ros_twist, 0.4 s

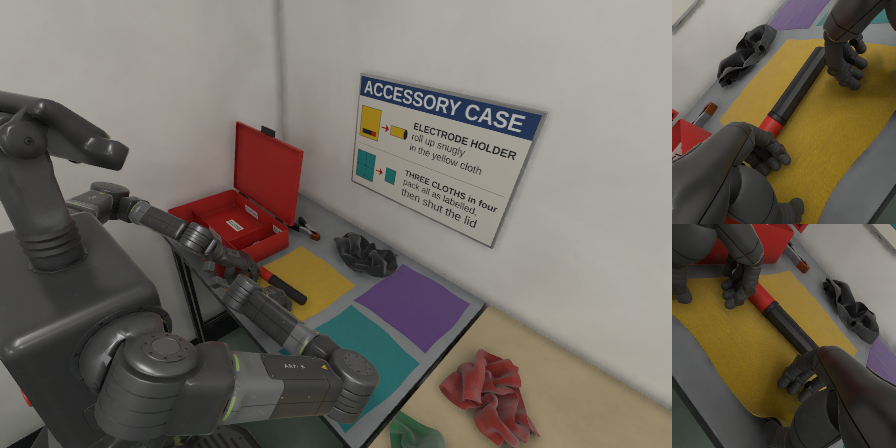R 362 -3 814, 1 1 -100, 96 28 1, 39, tips 15 22 123, 21 76 125, 4 76 124, -13 73 122, -28 75 109. L 386 161 815, 1 0 -100, -92 40 -1, 40, tips 15 -21 124, 21 -75 125, 4 -76 125, -12 -77 122, -28 -79 109. Base. Camera -5 -537 1559, 64 54 -55, 67 -74 5

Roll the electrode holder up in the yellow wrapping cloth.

right_twist: {linear: {x: 0.006, y: 0.004, z: -0.003}, angular: {x: 0.00, y: 0.00, z: 0.00}}
right_gripper: {position: 0.012}
right_thumb: {thumb_x: 0.002, thumb_y: 0.021, thumb_z: -0.003}
right_index: {index_x: -0.001, index_y: -0.016, index_z: -0.004}
right_middle: {middle_x: 0.000, middle_y: -0.014, middle_z: -0.001}
right_ring: {ring_x: 0.000, ring_y: -0.012, ring_z: 0.000}
right_little: {little_x: 0.000, little_y: -0.012, little_z: 0.000}
left_twist: {linear: {x: 0.008, y: -0.003, z: 0.002}, angular: {x: 0.00, y: 0.00, z: 0.00}}
left_gripper: {position: 0.040}
left_thumb: {thumb_x: 0.001, thumb_y: -0.019, thumb_z: -0.002}
left_index: {index_x: 0.000, index_y: 0.011, index_z: -0.001}
left_middle: {middle_x: 0.000, middle_y: 0.005, middle_z: -0.002}
left_ring: {ring_x: 0.000, ring_y: 0.014, ring_z: 0.000}
left_little: {little_x: 0.000, little_y: 0.015, little_z: 0.000}
cmd_vel: {linear: {x: 0.000, y: 0.000}, angular: {z: 0.000}}
